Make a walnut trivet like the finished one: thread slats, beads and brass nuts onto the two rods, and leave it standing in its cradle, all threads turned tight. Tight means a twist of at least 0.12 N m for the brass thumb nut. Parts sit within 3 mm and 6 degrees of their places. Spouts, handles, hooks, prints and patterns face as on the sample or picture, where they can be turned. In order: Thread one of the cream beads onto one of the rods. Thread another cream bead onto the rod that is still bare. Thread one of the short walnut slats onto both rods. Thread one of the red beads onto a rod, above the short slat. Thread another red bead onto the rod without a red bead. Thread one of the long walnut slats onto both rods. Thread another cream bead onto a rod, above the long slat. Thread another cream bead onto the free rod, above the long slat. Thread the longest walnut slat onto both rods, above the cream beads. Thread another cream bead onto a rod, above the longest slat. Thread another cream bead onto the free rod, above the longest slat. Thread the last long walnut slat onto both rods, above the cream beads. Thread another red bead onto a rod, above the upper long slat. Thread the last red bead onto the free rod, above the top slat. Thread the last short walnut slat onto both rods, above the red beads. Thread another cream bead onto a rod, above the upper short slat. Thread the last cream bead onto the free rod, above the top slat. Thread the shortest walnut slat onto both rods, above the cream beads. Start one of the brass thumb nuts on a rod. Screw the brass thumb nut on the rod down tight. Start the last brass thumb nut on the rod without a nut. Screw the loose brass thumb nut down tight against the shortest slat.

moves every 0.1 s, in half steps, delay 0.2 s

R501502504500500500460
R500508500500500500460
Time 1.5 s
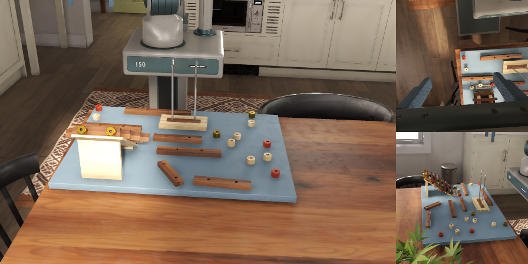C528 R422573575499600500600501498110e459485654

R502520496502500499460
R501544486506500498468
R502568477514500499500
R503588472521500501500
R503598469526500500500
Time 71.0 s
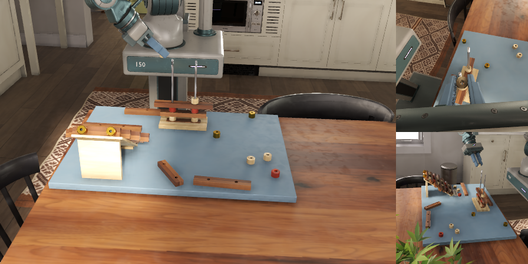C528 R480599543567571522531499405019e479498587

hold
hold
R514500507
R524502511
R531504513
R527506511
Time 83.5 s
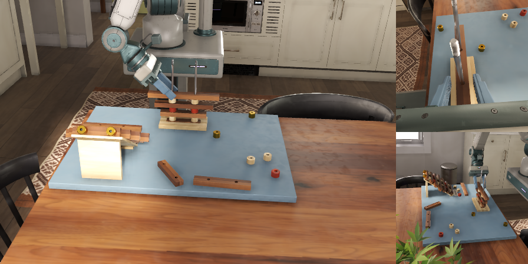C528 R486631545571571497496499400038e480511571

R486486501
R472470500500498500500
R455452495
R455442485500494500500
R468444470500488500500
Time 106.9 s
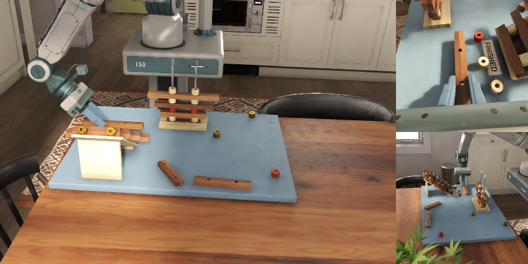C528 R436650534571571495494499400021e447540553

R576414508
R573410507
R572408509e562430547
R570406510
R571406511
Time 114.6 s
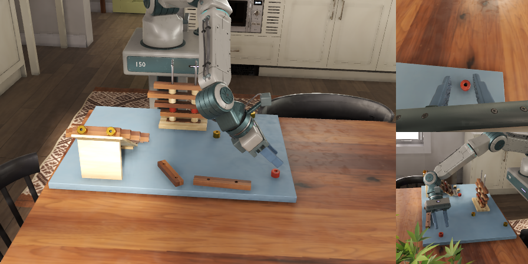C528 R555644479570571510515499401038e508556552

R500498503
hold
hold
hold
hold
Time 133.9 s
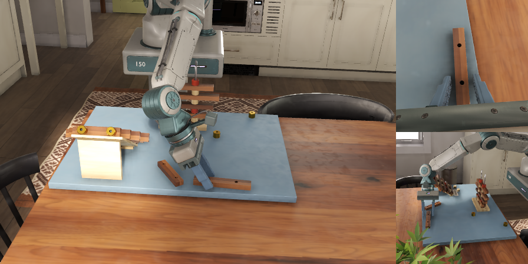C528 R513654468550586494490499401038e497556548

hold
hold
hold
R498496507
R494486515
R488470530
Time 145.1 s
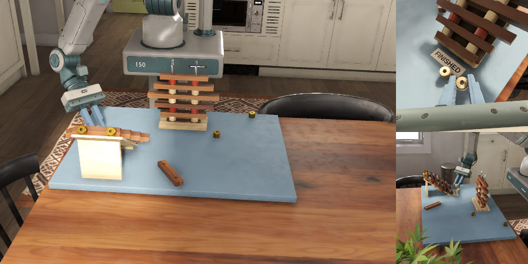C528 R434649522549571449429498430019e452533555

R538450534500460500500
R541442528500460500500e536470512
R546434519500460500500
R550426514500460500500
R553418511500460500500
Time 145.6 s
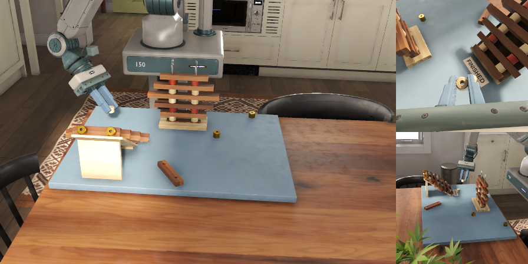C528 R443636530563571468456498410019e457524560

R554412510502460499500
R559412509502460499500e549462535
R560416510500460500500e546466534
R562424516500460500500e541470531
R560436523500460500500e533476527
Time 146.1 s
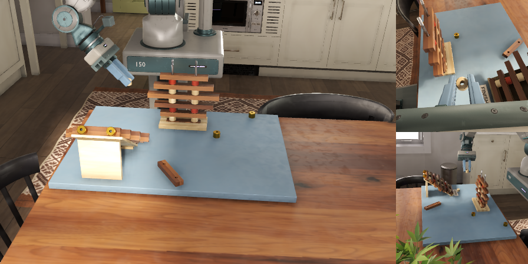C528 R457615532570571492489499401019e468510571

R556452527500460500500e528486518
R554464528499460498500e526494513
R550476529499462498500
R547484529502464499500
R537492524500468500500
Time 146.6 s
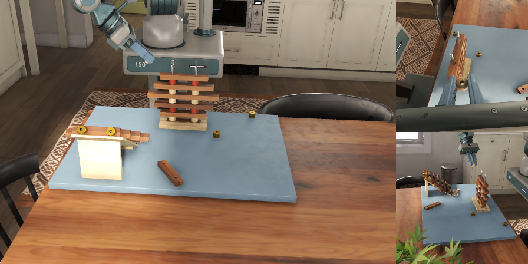C528 R472601538568571516524498403019e476501582

R529496520500474500500
R519500513500482500500
R512500508500490500500
R507502505500496500500
hold
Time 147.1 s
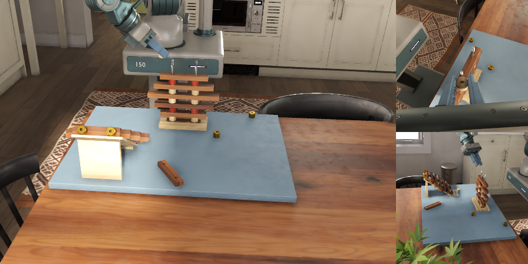C528 R480599542563571531546499411019e480500584

hold
hold
R509502508
R521502514
R531502519502500499500
R531504519
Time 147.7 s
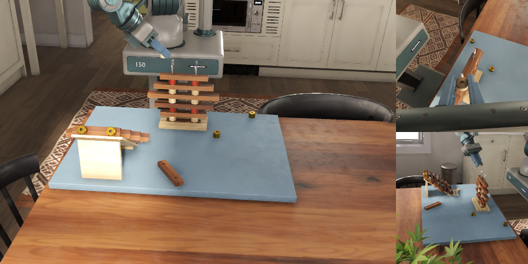C528 R481599543563571532546499411019e481500585

R520508512
R508512506
R501516504
R500518503
R500524503
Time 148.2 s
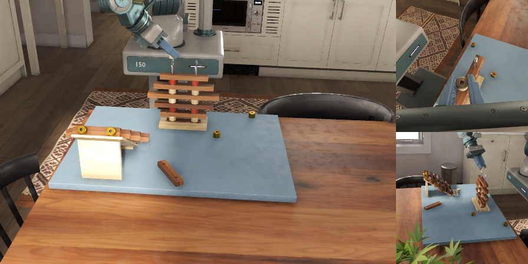C528 R486601546563571532546499411019e483499587

R500530503
R500540503
R500544503e512536451
R500538503
R501526502
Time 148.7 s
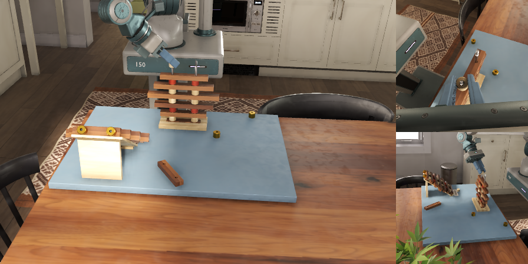C528 R486608546563571532546499411019e483502582

R500514503
hold
hold
R498502501500500500519
hold
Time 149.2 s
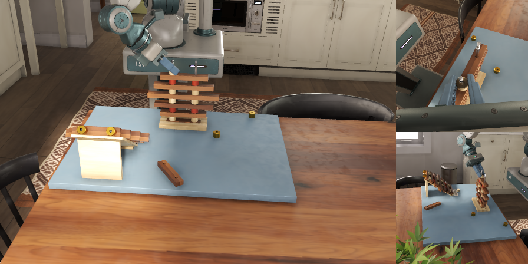C528 R486613546563570532546499411019e484505578

hold
hold
R497496500498498501500
R491488495498496504500
R480482488497490505500
R470480483495482509500
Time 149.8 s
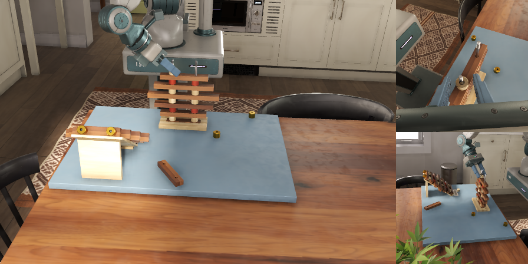C528 R486613546563571533547499412038e484505578

R465488479492474512500
R462498482489470514500
R457512486487468516500
R454524488487466516500
R450536489486466514500
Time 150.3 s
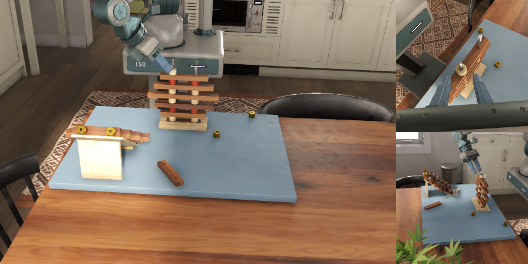C528 R479609541551577538561499421038e484504578

R446546490486468514500
R440556490485468513500
R437566487483468511500e500546453
R435572481483468511500
R431578476483468511500
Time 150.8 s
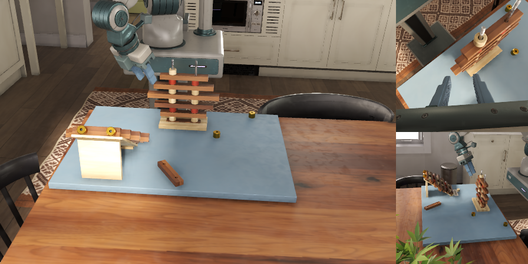C528 R466619538529587540581499442038e485508574

R433578469482468510500
R437578461481468508500
R449568456482472507500
R463552461485478504500
R477534469490484503500
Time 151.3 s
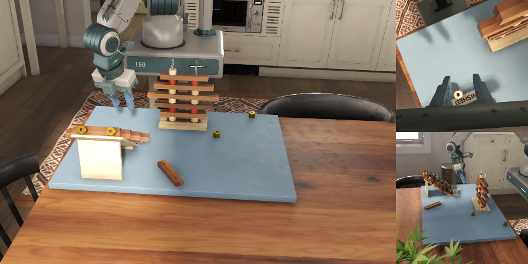C528 R449638530512594532595499467038e482519563

R488520482493488504500
R495512494496494501500
R499504498497498500500
hold
hold
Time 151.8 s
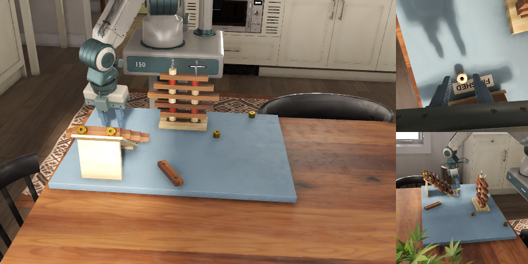C528 R444646523505597526598500481038e479525559

hold
R500510503
R501522504501500502500
R501534504
R500540503
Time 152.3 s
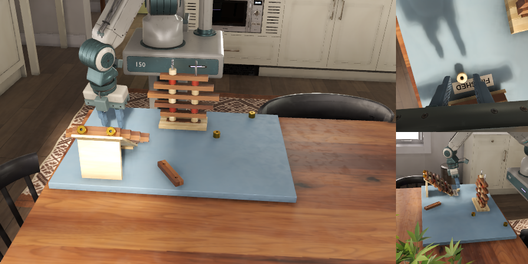C528 R444647523506597525598499481038e478525559

R498534501e501540476
R500524503
hold
hold
hold
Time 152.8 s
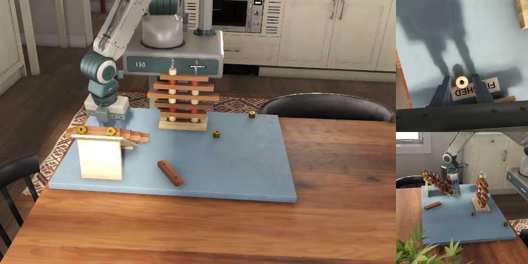C528 R444655523505596526598500481038e479530555

R500502503500500500462
hold
hold
hold
R503494503
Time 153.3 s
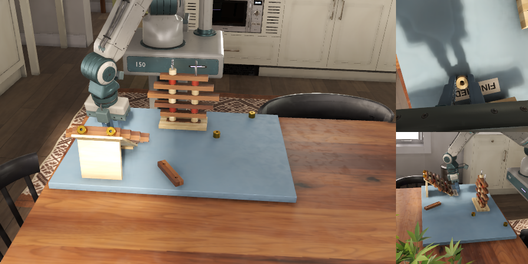C528 R444655523505596526598500481019e479531555

R509484505500498500500
R529466510
R554448518500496500500
R571434524500494500500
R581428527500494500500
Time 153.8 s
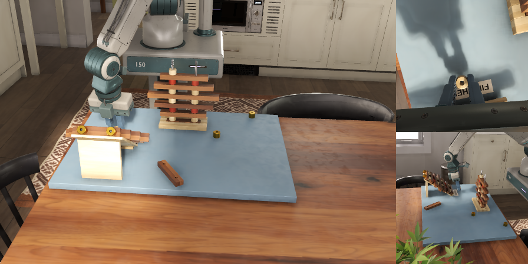C528 R447650524505596526598500482019e480528557

R586426526500494500500
R586424526500494500500e549456553
R583422525500492500500e544460554
R580420525500492500500e536462556
R578420526502494499500e527464555
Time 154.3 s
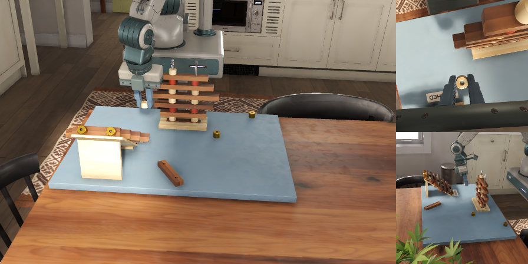C528 R468631530503597526599500487019e492512572

R578420526502494499500
R580422528500494500500
R580426528500494500500
R576436526500494500500
R565448522
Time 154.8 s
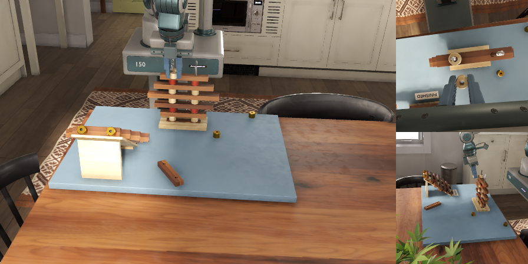C528 R488611536502597526600500493019e498499591

R550464516502498499500
R531478513502498499500
R518490509500498500500
hold
hold
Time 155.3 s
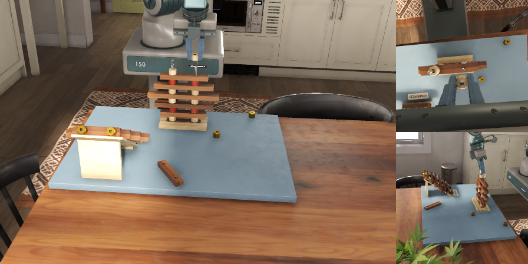C528 R501600540501596526600500496019e498494602

hold
hold
R500500503
R499500508
R501502520
R500506526
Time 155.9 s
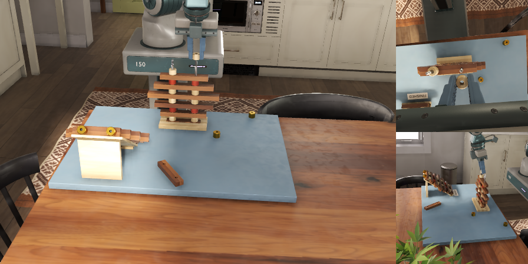C528 R502600541501597526600500496019e498494603

R502510522
R500512513
R501516507
R499520506
R500524503
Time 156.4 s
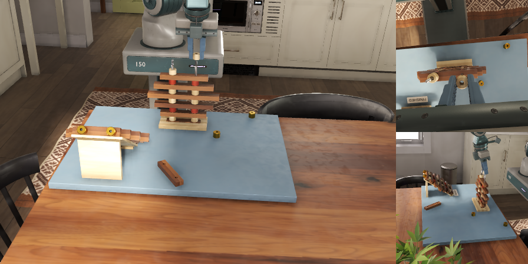C528 R502602544501597526600500496019e497493605

R501534502
R500544503e531530459
R500546503
R500536503
R500520503
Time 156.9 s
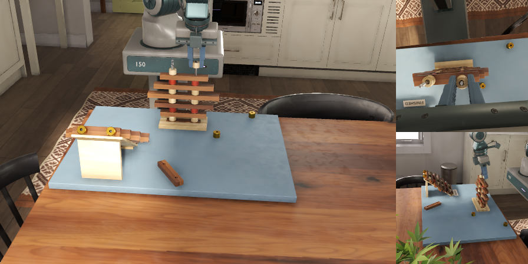C528 R502609545501597526600500496019e500495601

R500508503
hold
hold
R500502503500500500519
hold
hold
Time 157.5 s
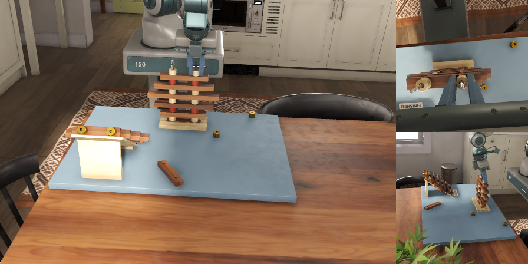C528 R502614545501597526600500496019e502497599

hold
R500500497
R500494487499498498500
R499498467497492500500
R496510444497484500500
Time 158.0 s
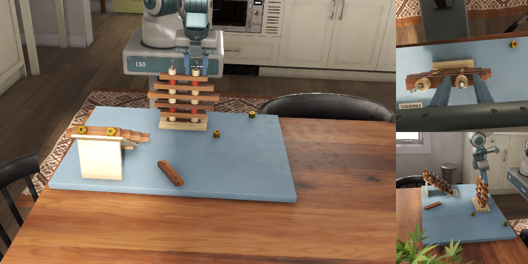C528 R502614544501597526600500496038e502497598

R492526421496478501500
R487538408494474499500
R484544405492470499500
R482548406492468499500
R482548406493470498500e504578414
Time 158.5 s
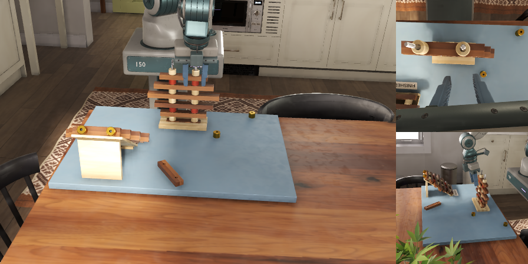C528 R501617529498597524599500511038e505504588

R482548406493472498500
R481548404493476498500
R482546406493478498500
R482546406495482497500
R482546406496484498500
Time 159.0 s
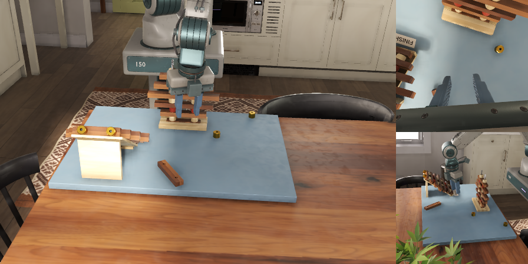C528 R497629504494598517593500536038e505520570

R485546409496486498500
R488544412494488499500
R491538422496492498500
R492532437497494500500
R495522455
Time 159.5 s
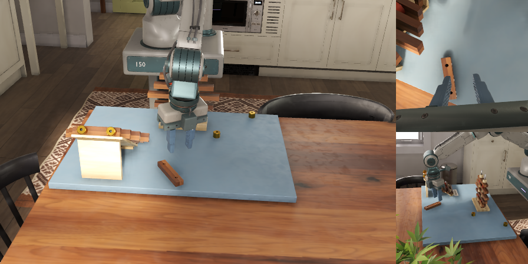C528 R493641480493599514588499548038e499541554

R498514476497498500500
R500508490
hold
R498500504500500500500
hold
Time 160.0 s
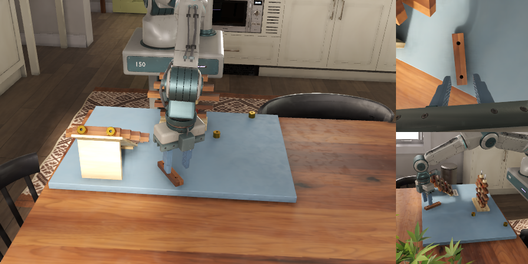C528 R492646469493599513586499551038e494556547

R499500506
R499504506
R499512506
R499520506
R499532506
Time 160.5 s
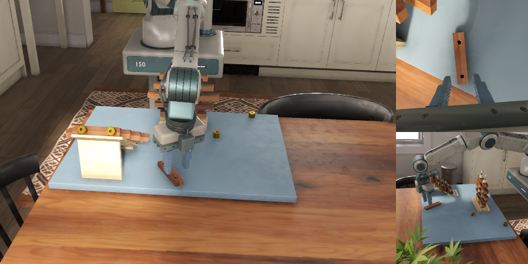C528 R492647469493599513586499551038e494556547

R499538506
R499534506
R499522506
hold
R499504506
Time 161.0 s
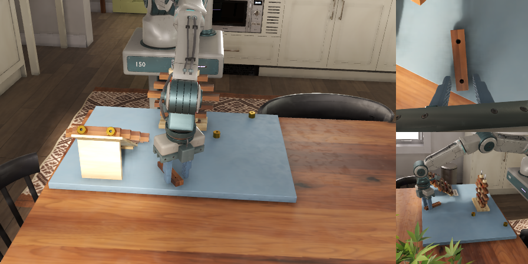C528 R492654469493599513586499551038e494561546

R499502506498500501462
hold
R499500506500500500500
hold
R498498507
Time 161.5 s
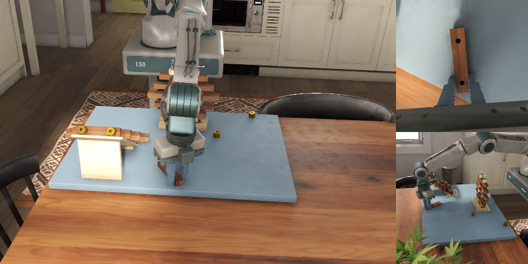C528 R492655469493599512586500551021e494561546

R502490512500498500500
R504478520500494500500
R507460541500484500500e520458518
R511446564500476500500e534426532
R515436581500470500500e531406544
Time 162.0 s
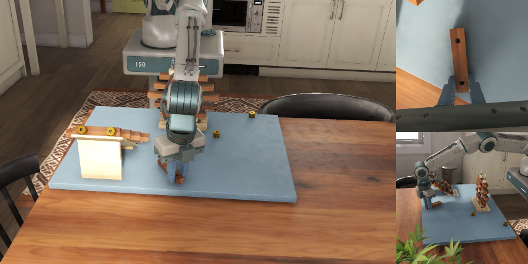C528 R492654470493599513585499553021e495559547

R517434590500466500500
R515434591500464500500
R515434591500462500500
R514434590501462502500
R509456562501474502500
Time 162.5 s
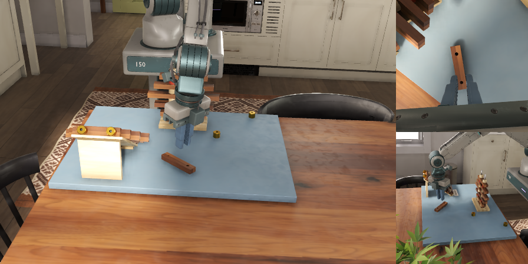C528 R496638489490599509569500573000e502531561

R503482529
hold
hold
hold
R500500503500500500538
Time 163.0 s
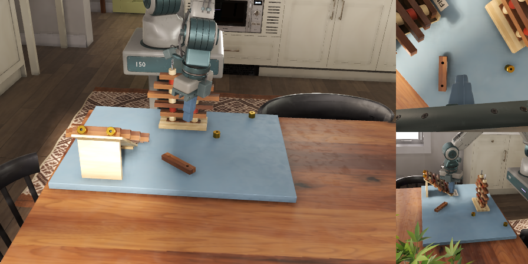C528 R497629501488599508554500584000e502517571

R500502503
hold
hold
hold
hold
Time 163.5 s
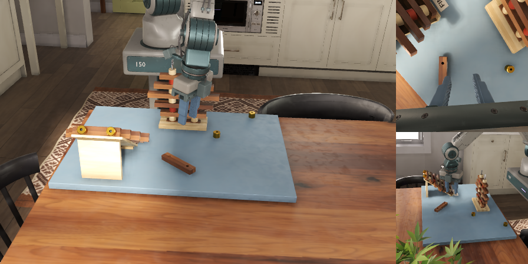C528 R497629501488599508554500584038e502517571

R501506494
R500516484
R502534467500504500500
R502548455500508500500
R504554445500510500500
R503554443499512498500
R504546451497512500500
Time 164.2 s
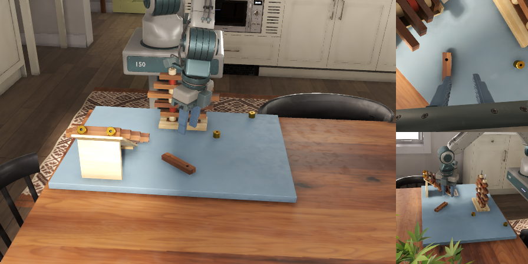C528 R498635495488599508556500583038e503525565

R501538460498510501500
R501524473500508500500
R499516486
R499506496499502498500
R501502502
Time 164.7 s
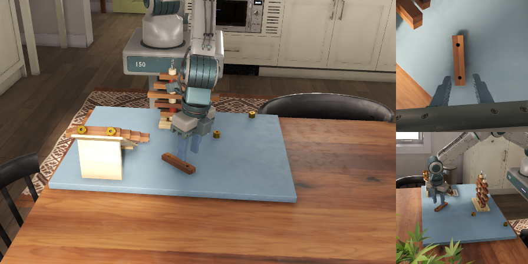C528 R499646483489599510564500577038e502540556

hold
hold
hold
R500510503498502501500
R497522503
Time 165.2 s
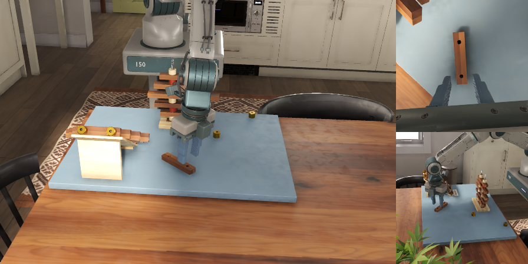C528 R499647482490599510564499577038e502541555

R498534504500502500500
R500538503500502500500
R500532503500502500500
R500522503
R498512501
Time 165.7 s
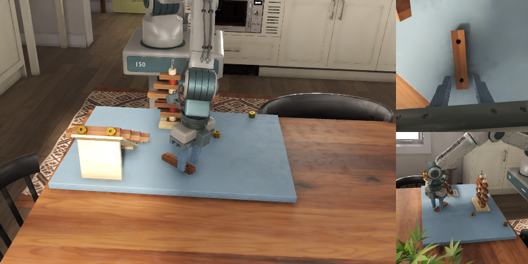C528 R499653482489599509566500575038e502545554

R500504503
hold
R500500503500500500462
R500500503
hold
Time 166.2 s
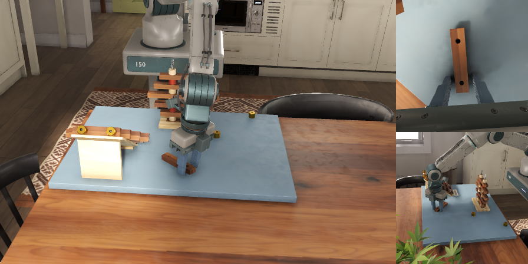C528 R499655482489599510566500575038e502547553

hold
R501498504
R499488508500498500500
R501476517500494500500
R503458539500486500500
R505444563500478500500e512438534
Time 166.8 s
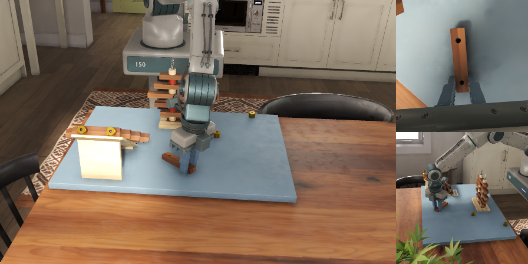C528 R499655482489599510566500575021e502546553

R506430577500472500500
R506424583500470500500
R505422581500470500500
R505420581501470502500
R505418581501472502500
